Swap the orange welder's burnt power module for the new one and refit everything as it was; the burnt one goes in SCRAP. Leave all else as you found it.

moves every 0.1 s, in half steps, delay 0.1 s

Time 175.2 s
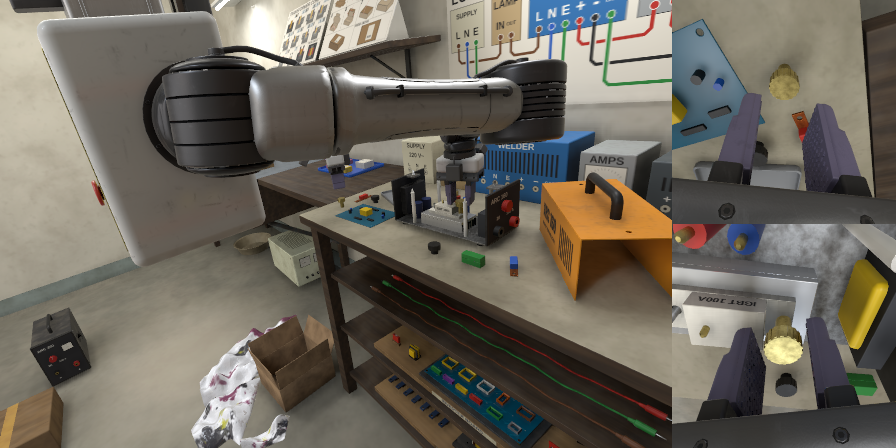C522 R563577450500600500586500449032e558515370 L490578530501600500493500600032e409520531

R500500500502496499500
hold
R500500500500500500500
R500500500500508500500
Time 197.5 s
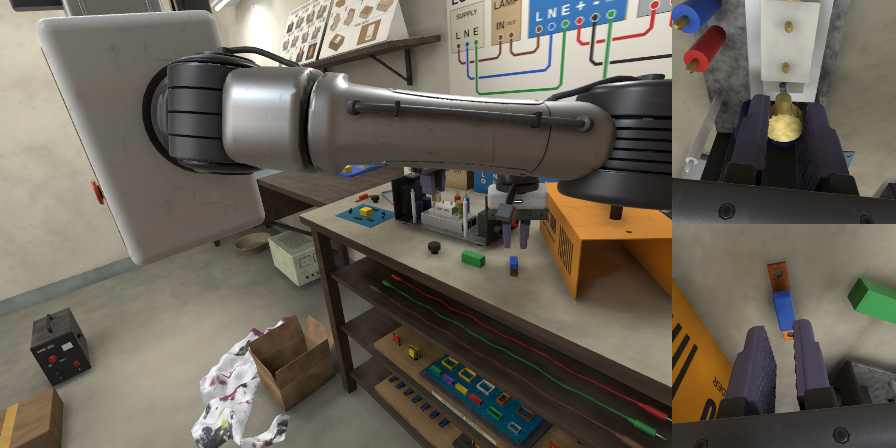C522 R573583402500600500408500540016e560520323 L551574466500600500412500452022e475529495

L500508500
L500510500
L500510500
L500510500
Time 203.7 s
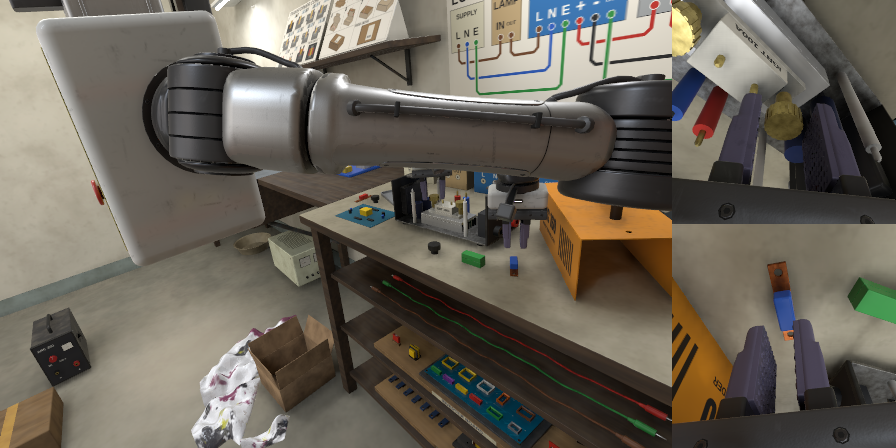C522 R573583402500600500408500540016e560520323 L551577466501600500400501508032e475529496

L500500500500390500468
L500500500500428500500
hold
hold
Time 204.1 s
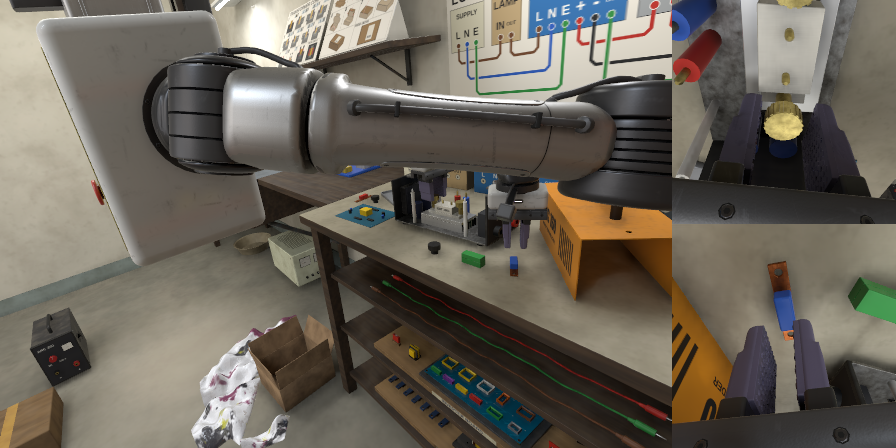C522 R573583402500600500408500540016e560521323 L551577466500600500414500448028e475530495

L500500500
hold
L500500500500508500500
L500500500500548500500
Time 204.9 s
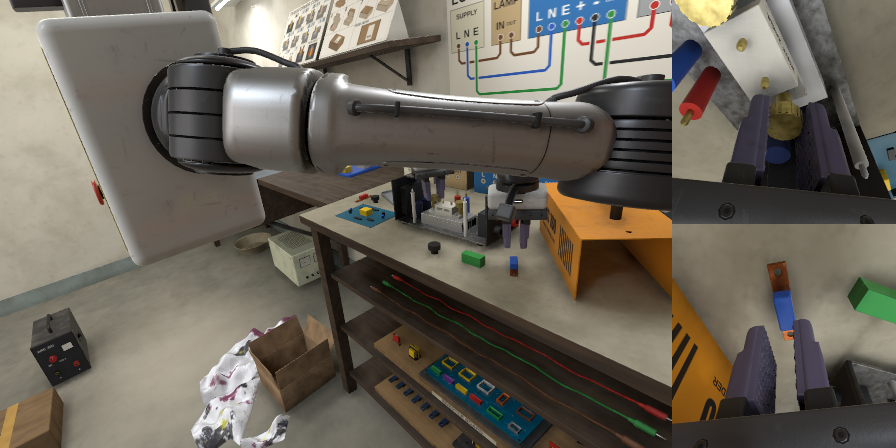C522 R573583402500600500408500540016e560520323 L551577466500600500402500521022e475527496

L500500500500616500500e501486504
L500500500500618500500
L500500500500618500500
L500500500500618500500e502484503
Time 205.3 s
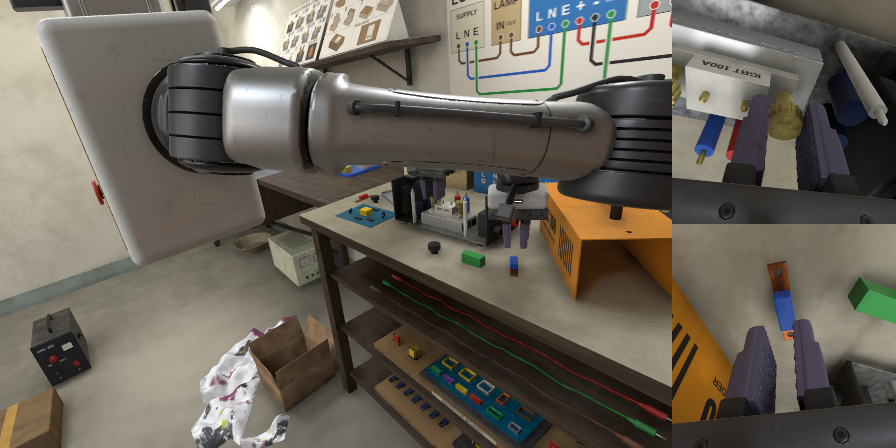C522 R573583402500600500408500540016e560520323 L551577466500600500442500582022e476525496

L500500500500618500500
L500500500500618500500
L500500500500618500500
L500500500502620499500e502486503
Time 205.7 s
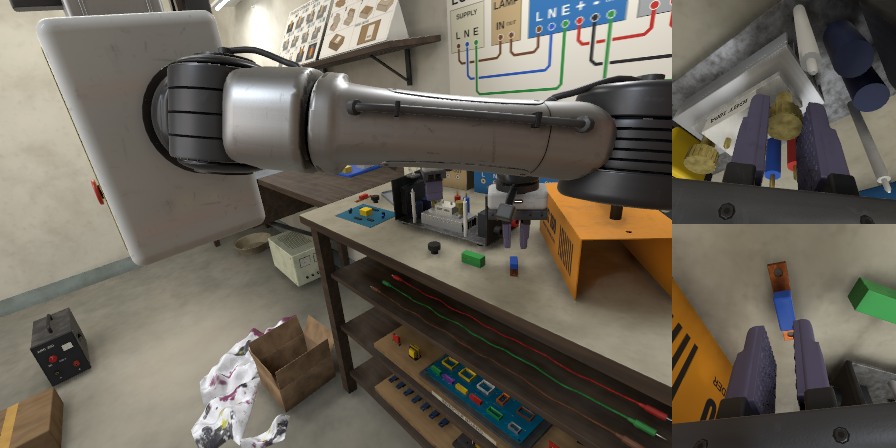C522 R573583402500600500408500540016e560520323 L551577466500600500535500594022e476523497

L500500500502618499500
L500500500500618500500
R500500500 L500500500502618499500
L500500500502618499500e501488502
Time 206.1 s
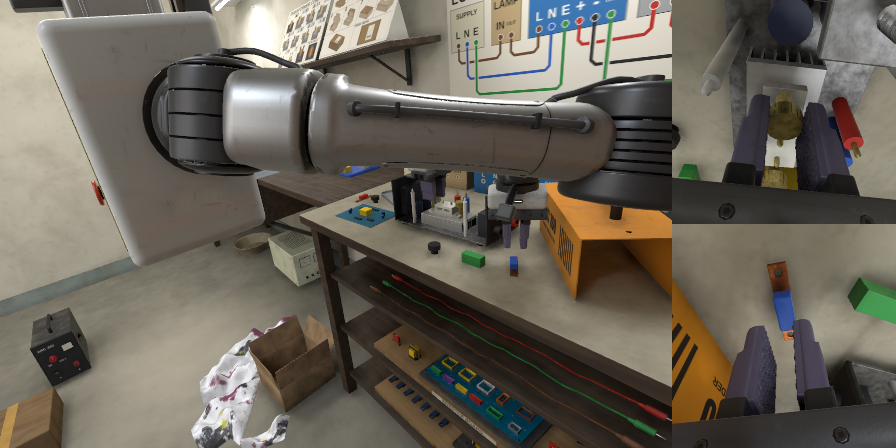C522 R573583402500600500408500540016e560521323 L551577466500600500594500535022e477521497

L500500500500618500500
L500500500500620500500
L500500500502618499500e501490502
L500500500502618499500
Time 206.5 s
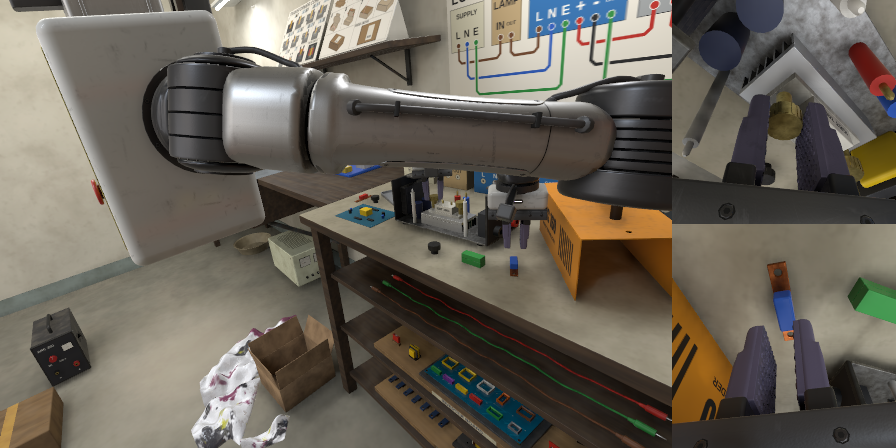C522 R573584402500600500408500540016e560521323 L551577466500600500587500451022e477518497

L500500500500618500500
L500500500500618500500
L500500500500610500510e503488500
L500500500500572500500
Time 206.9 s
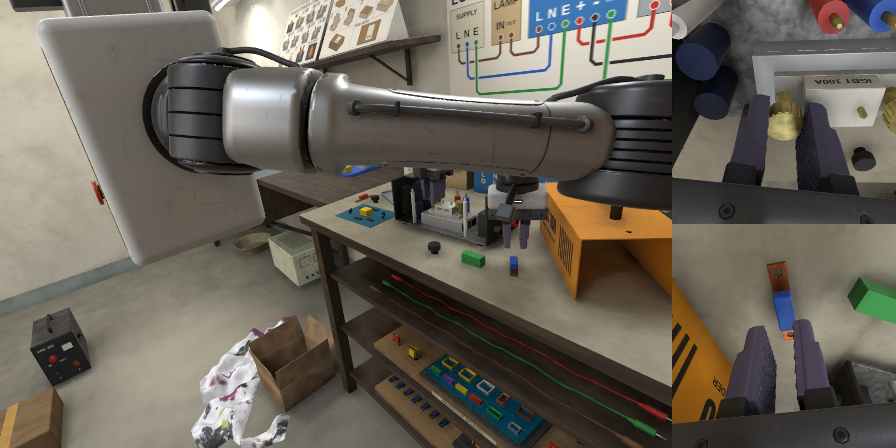C522 R573584402500600500408500540016e560521323 L551577466500600500522500402022e477517497

hold
hold
R500500500
hold
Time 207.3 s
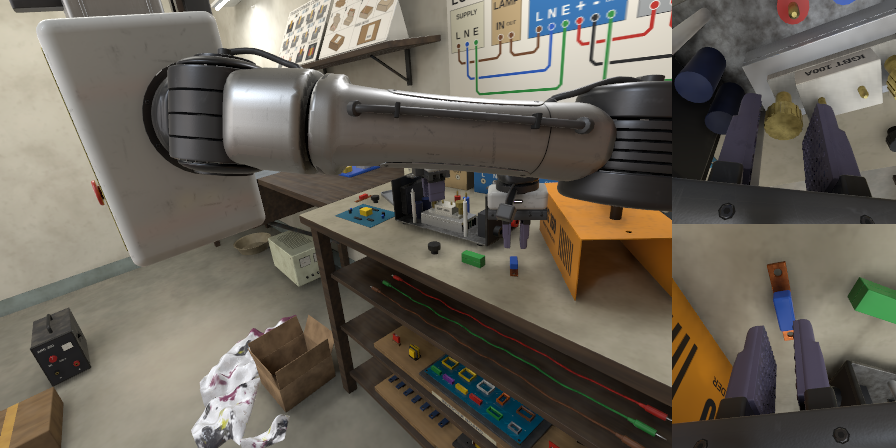C522 R573583402500600500408500540016e560521323 L551577466500600500510500401032e477516498

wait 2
L500500500500452500500
L500498500500404500500
L500498500500384500500
L500500500500384500500e502502499
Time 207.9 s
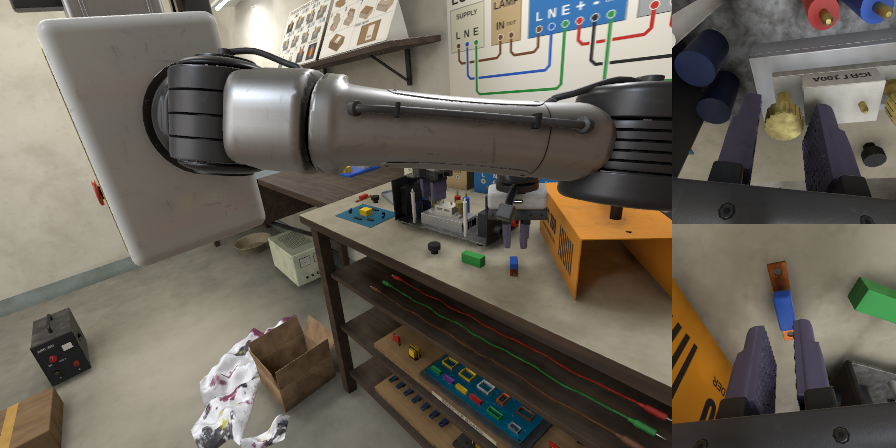C522 R573584402500600500408500540016e560521323 L551577466500600500552500414032e477518498

L500502500500382500500
L500500500500382500500
L500500500500382500500
L500500500500382500500
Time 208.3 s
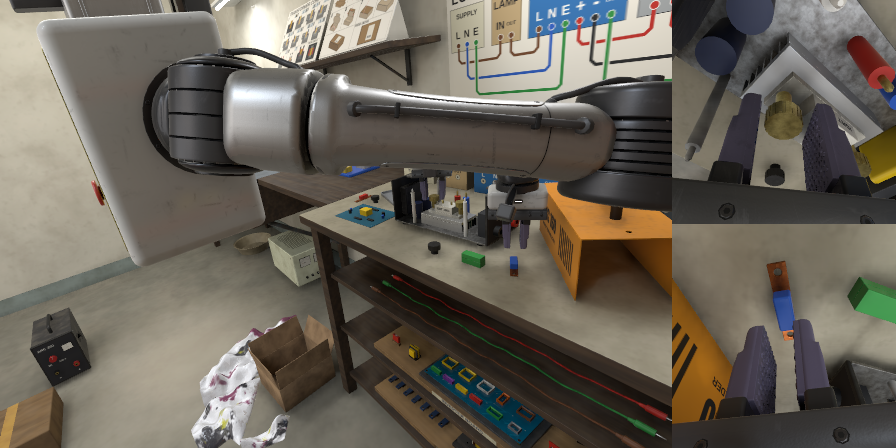C522 R573584402500600500408500540016e560521323 L551577466500600500599500483032e477519497

L500500500500382500500e499506498
L500500500500382500500
L500500500500382500500
L500500500500382500500e497508500
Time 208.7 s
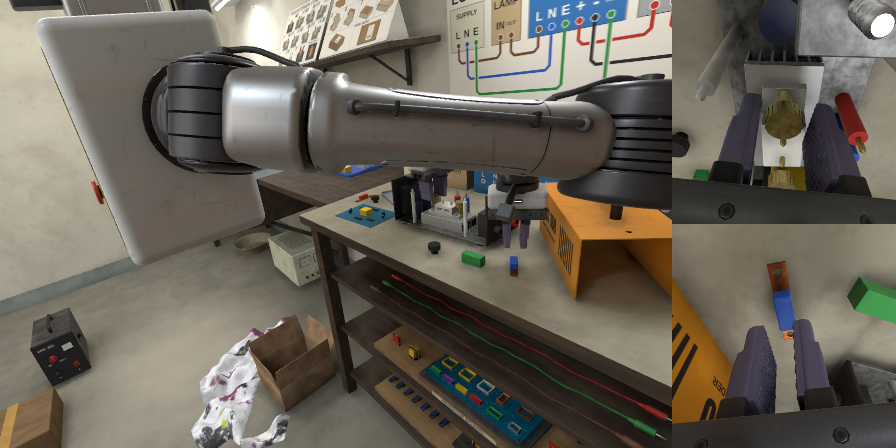C522 R573583402500600500408500540016e560520323 L551577466500600500583500555032e477521497

L500500500499382498500
L500500500499382498500e498506501
L500500500500382500500
L500498500500382500500
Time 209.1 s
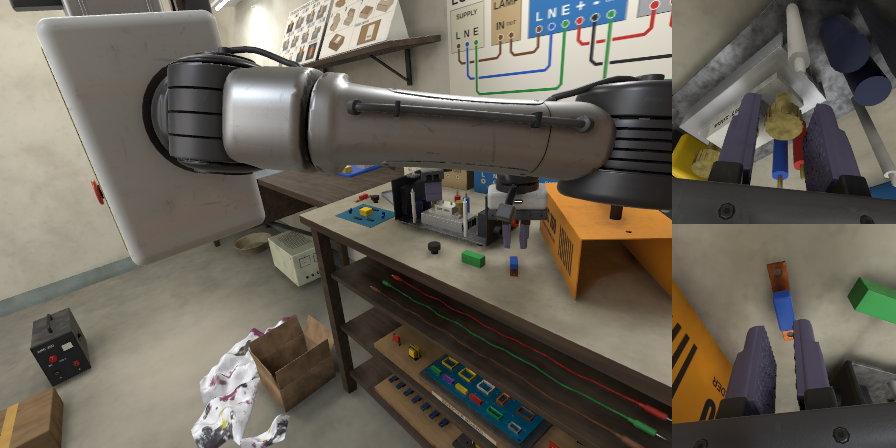C522 R573584402500600500408500540016e560521323 L551577466501600500512500599032e476523497

L500500500498382501500
L500502500498382501500e500508497
L500500500500382500500
L500500500502382499500
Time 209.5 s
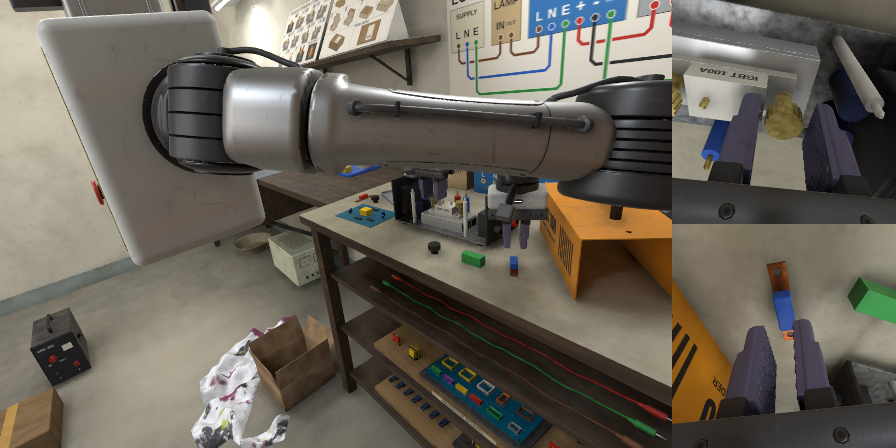C522 R573584402500600500408500540016e560521323 L551577466500600500433500574032e476525496

L500500500500382500500
L500500500499382498500e498514497
L500500500500382500500
L500500500500390500468
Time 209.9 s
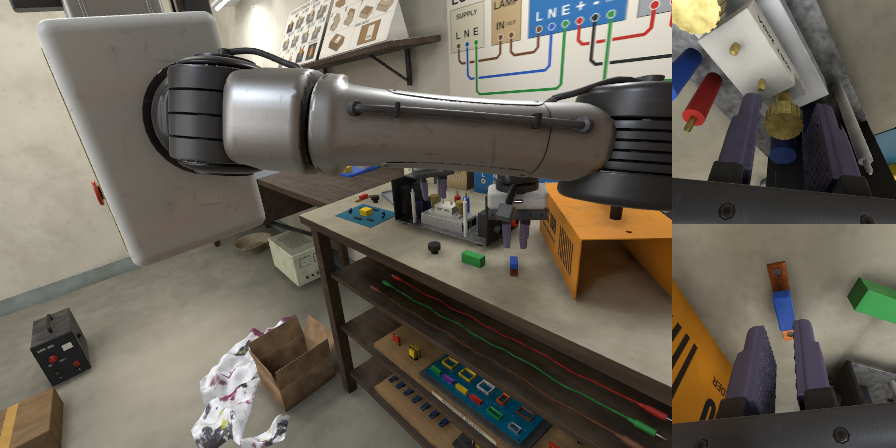C522 R573583402500600500408500540016e560520323 L551577466501600500401501486032e475529495

L500502500500430500500
L500500500500474500500
hold
hold
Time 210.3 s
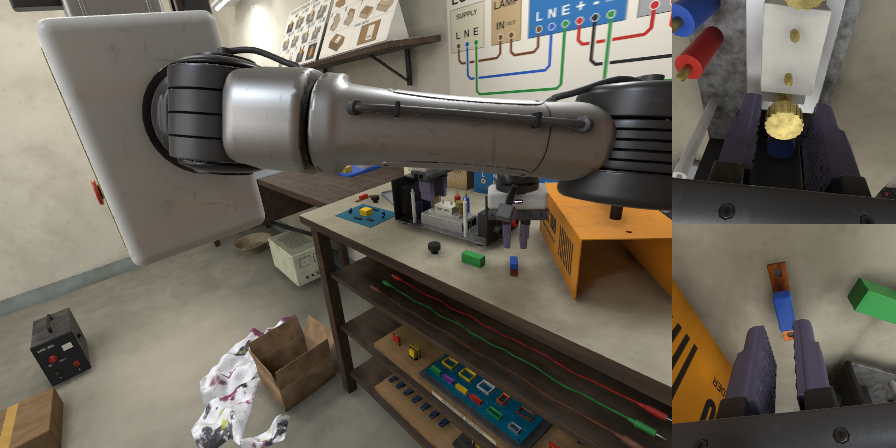C522 R573584402500600500408500540016e560521323 L551577466500600500415500447024e475530495

hold
L500500500500508500500
L500500500500548500500e501490504
L500500500500592500500
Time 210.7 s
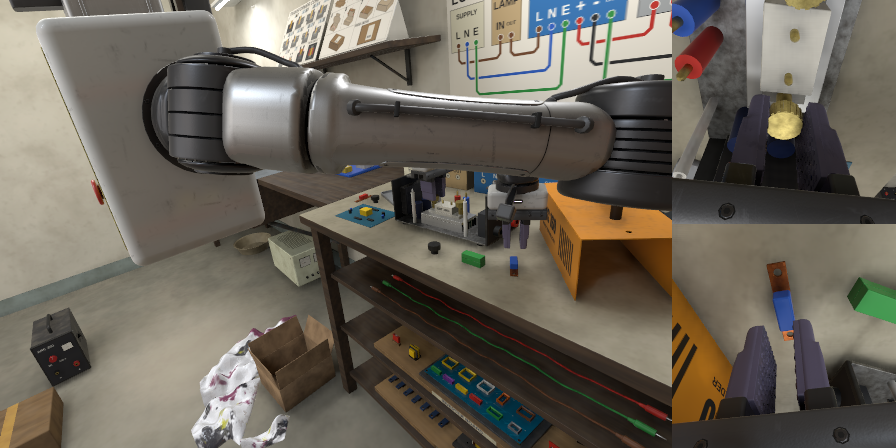C522 R573584402500600500408500540016e560521323 L551577466500600500414500449022e475530495

L500500500500614500500e502482506
L500500500500618500500
L500500500500616500500
L500500500500618500500e505482504
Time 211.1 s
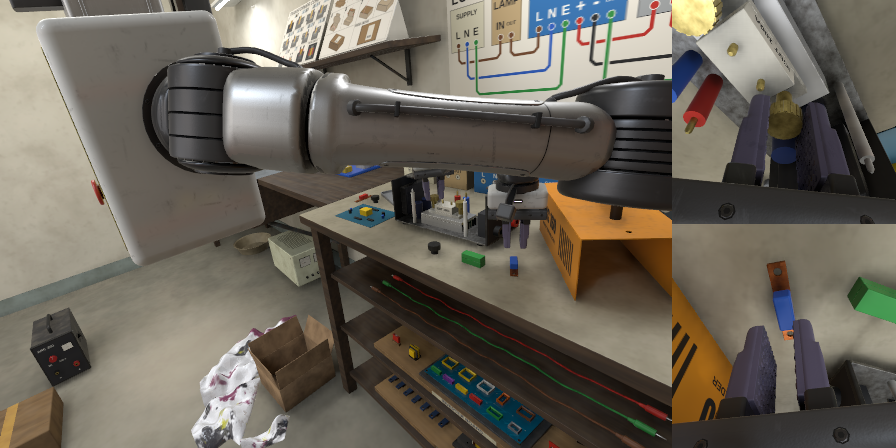C522 R573583402500600500408500540016e560521323 L551577466500600500405500531022e476527496

L500500500500618500500
L500500500500618500500
L500500500500618500500
L500500500500618500500e504484502
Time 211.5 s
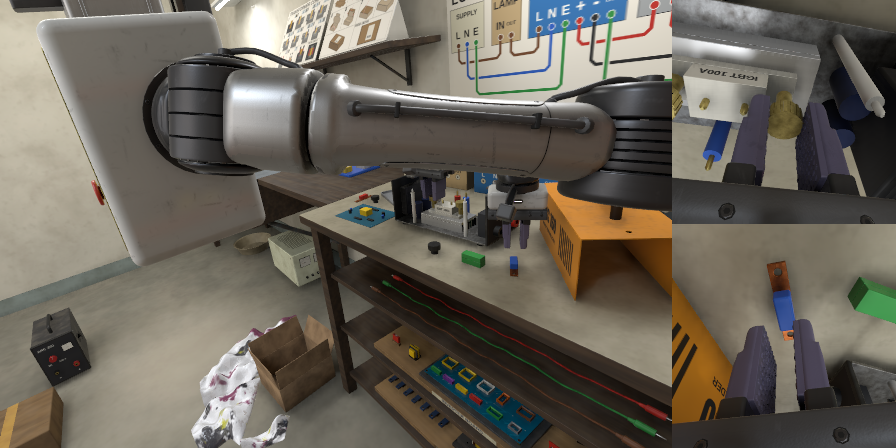C522 R573583402500600500408500540016e560521323 L551577466500600500461500592022e476524497

L500500500502618499500
L500500500502618499500
L500500500500618500500
L500500500500618500500
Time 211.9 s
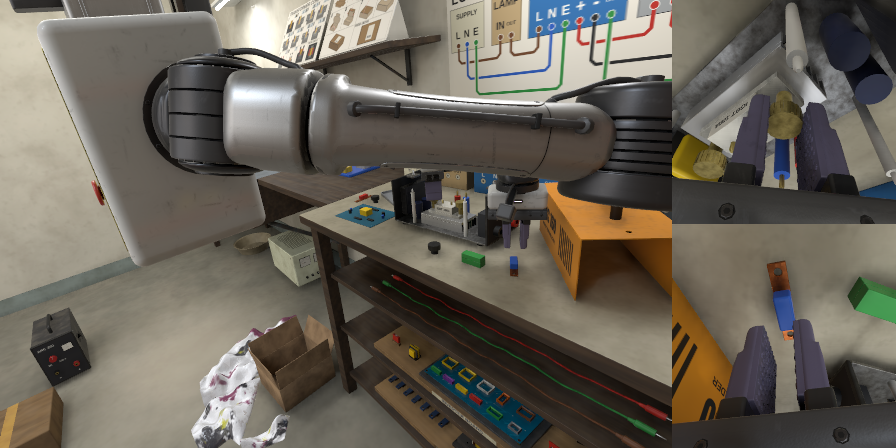C522 R573583402500600500408500540016e560521323 L551577466500600500535500594022e476522497

L500500500502618499500e501488502
L500500500502618499500
L500500500502620499500
L500500500502618499500e501490502
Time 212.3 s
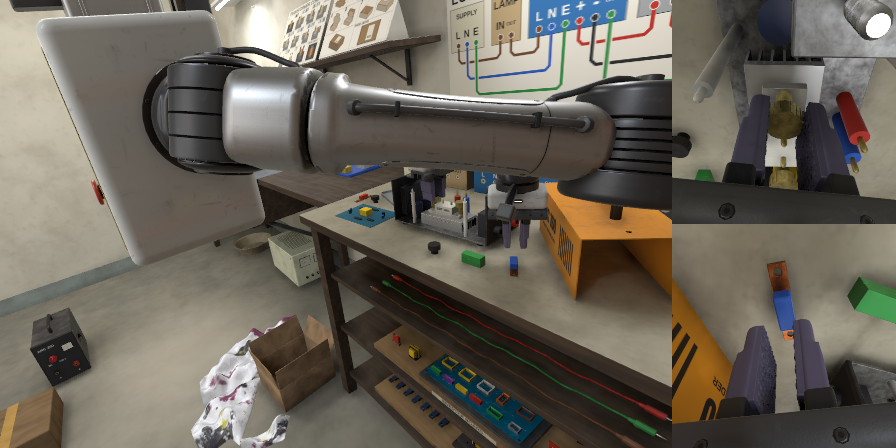C522 R573583402500600500408500540016e560520323 L551577466500600499597500524022e477520497

L500500500502618499500
L500500500502618499500
L500500500502618499500e501490502
L501500502500618500500
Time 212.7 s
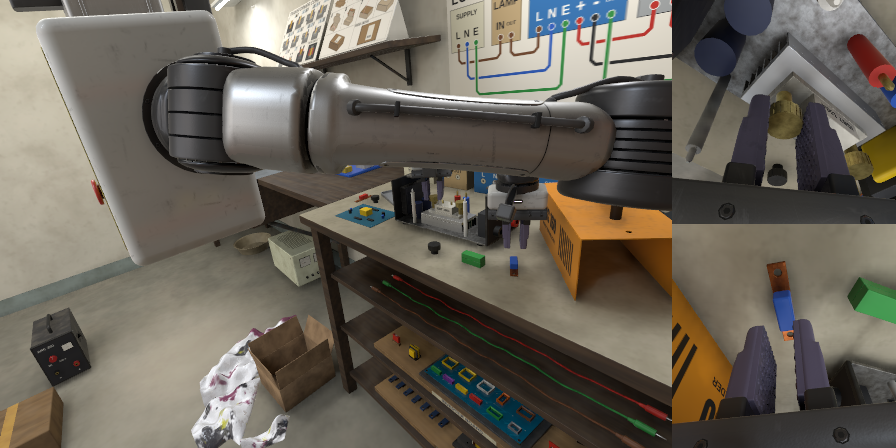C522 R573584402500600500408500540016e560521323 L551577466500600500587500451022e477519497

L501500502500618500500
L500500500500610500510
L500500500500572500500
hold
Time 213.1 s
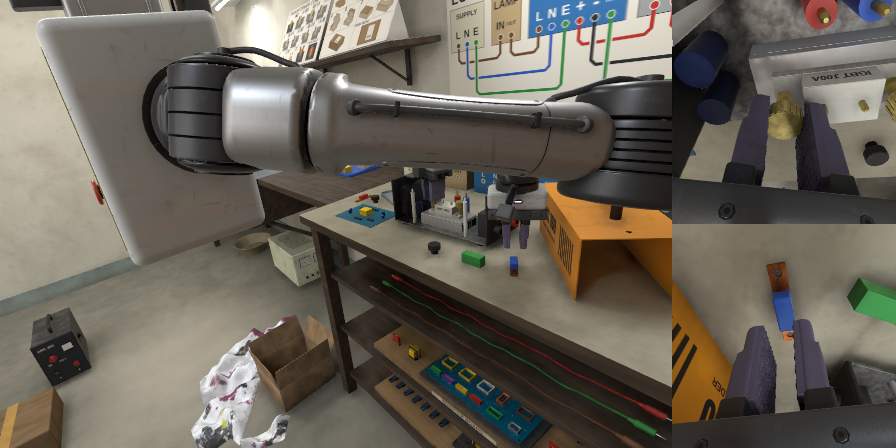C522 R573584402500600500408500540016e560521323 L551577466500600500522500402022e477518497

hold
hold
hold
L500500500500492500500e503490500
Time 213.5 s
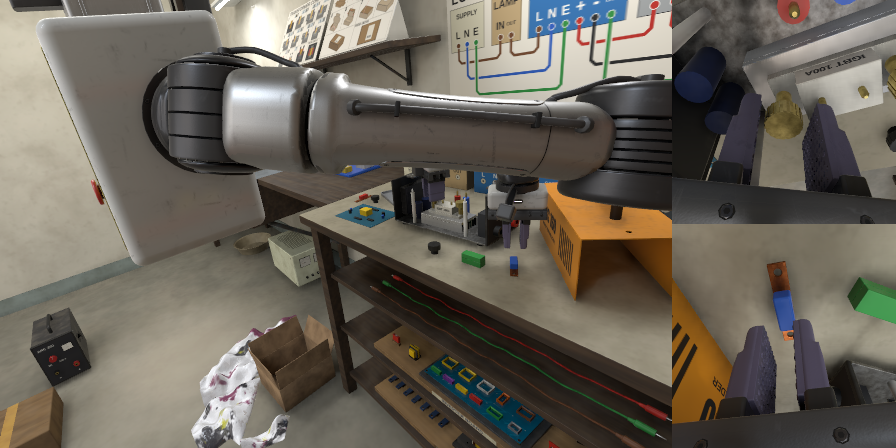C522 R573584402500600500408500540016e560520323 L551577466500600500510500401032e477518497

L500500500500452500500
L501498502500410500500
L500498500500386500500
L500500500500382500500
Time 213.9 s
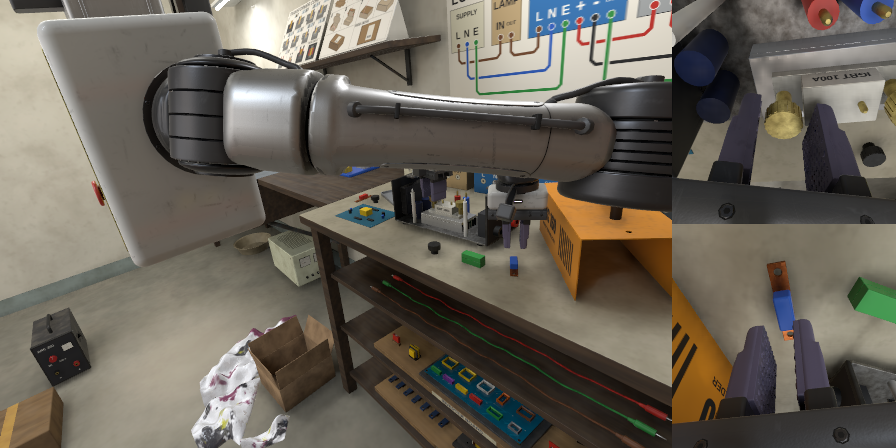C522 R573583402500600500408500540016e560521323 L551577466500600500542500409032e477517498

L500500500500382500500e502502499
L500500500500382500500
L500498500500382500500
L500500500500382500500
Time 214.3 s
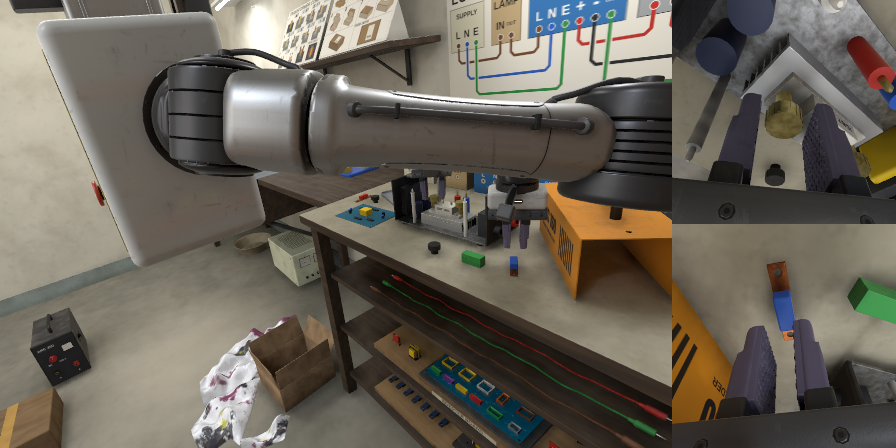C522 R573583402500600500408500540016e560521323 L551577466500600500599500483032e477519497

L500502500500382500500e499506498
L500502500500382500500
L500500500500382500500
L500500500500382500500
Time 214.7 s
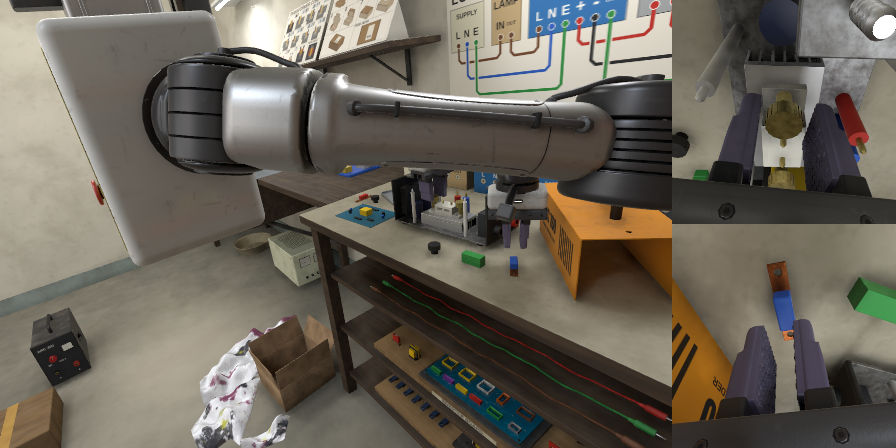C522 R573583402500600500408500540016e560521323 L551577466500600500577500564032e477521497

L500500500500382500500e496506501
L500500500499382498500
L500500500499384498500
L500500500500384500500e500508497
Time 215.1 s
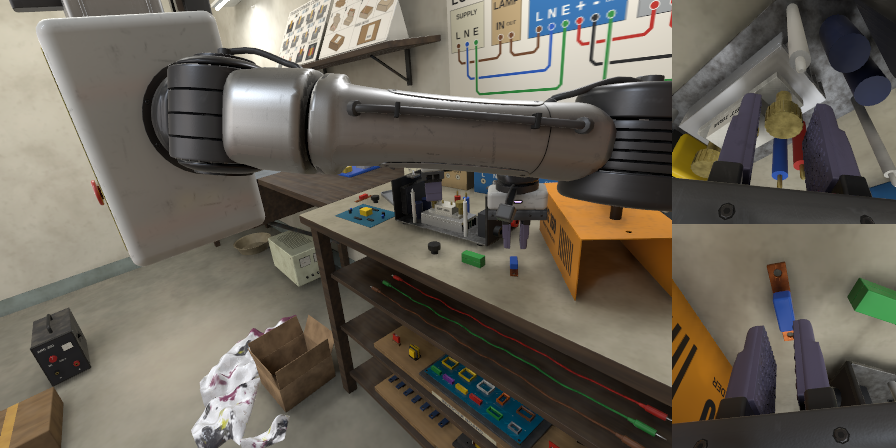C522 R573584402500600500408500540016e560521323 L551577466501600500501500600032e476523497

L500500500500382500500
L500500500500380500500
L500502500498382501500
L500500500500382500500e496510498
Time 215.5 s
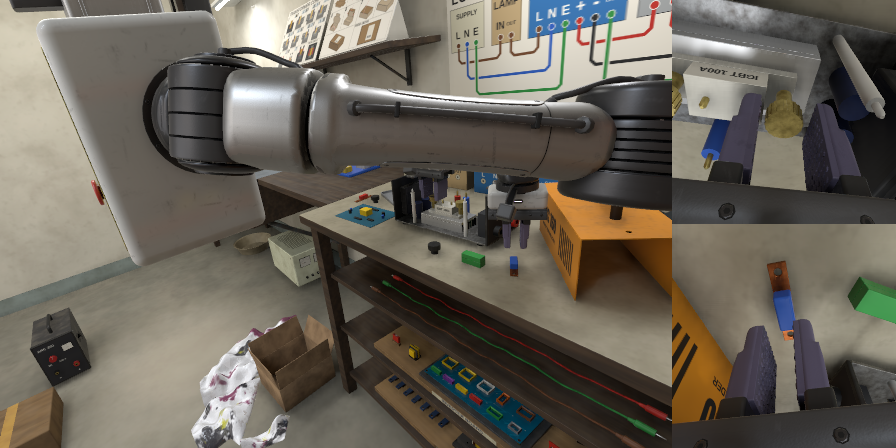C522 R573583402500600500408500540016e560521323 L551577466500600500433500574032e476525497

L500500500499382498500
L500500500499382498500
L500500500500382500500e498512497
L499500498500390500468
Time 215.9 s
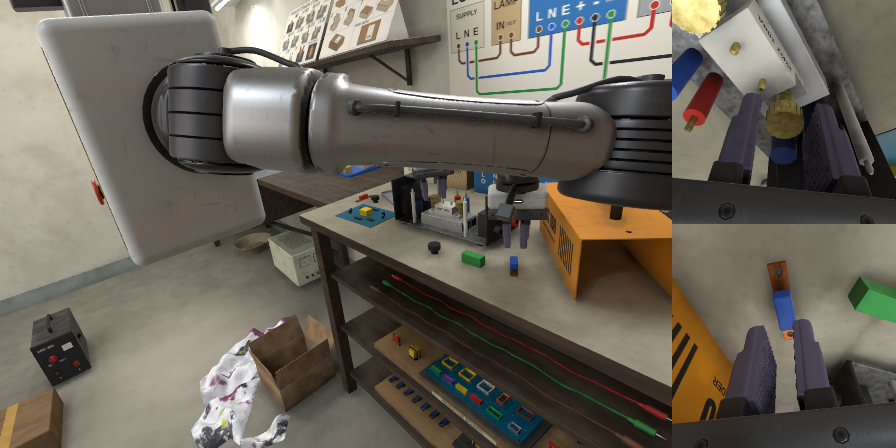C522 R573584402500600500408500540016e560521323 L551577466501600500401501486032e475529496

L500500500500430500500
hold
L500500500500496500500
hold
